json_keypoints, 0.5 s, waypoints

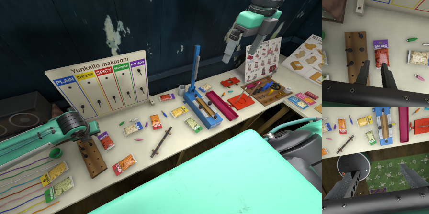R 394 -442 520, 0 0 -100, 1 -100 0, 110. L 550 149 151, 31 0 -95, -1 -100 0, 26. Base. Camera 135 -22 747, 57 -28 -78, -43 -90 1
{"right": {"points": [394.7, -442.0, 639.7, 393.9, -377.3, 519.6, 394.9, -507.3, 519.8]}, "left": {"points": [513.4, 148.5, 265.3, 550.2, 125.5, 151.1, 550.7, 171.8, 151.3]}, "base": [0.0, 0.0, 0.000]}

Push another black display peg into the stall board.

{"right": {"points": [394.9, -441.8, 639.6, 393.9, -377.1, 519.5, 395.0, -507.1, 519.8]}, "left": {"points": [526.0, 231.3, 214.1, 525.7, 208.2, 94.1, 526.1, 254.5, 94.1]}}
